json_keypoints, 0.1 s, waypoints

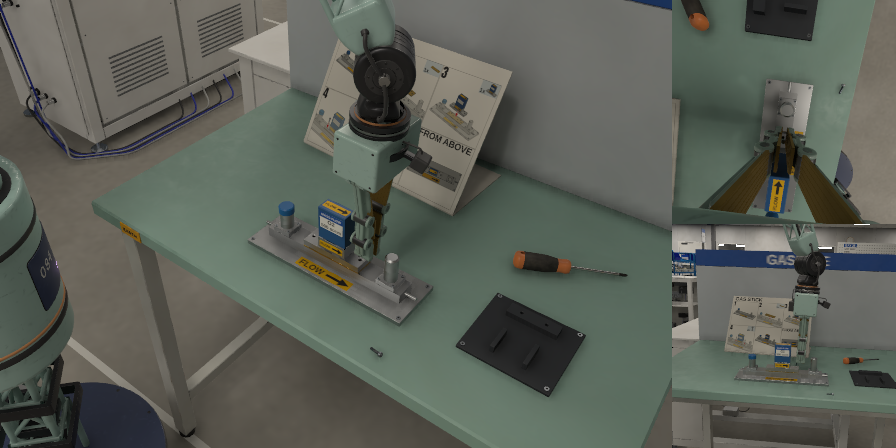R 704 -128 970, -3 3 -100, -75 -67 0, 7. Camera 499 -928 1692, 14 76 -63, 98 -18 0
{"arm": {"points": [707.7, -132.0, 1090.3, 714.5, -118.9, 970.4, 694.1, -137.1, 970.4]}}

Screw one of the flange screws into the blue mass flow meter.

{"arm": {"points": [708.8, -131.2, 1089.6, 715.7, -123.9, 969.6, 700.7, -137.3, 969.7]}}
